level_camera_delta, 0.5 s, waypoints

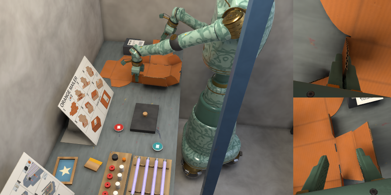R 110 979 1682, -45 89 8, 17 0 99, 50. L -55 1136 1443, -1 100 1, 17 -1 99, 2. Base. Camera 1968, 0 67 74, 100 -1 0

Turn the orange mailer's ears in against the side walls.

R495506498500499498500 L507492503489498529498
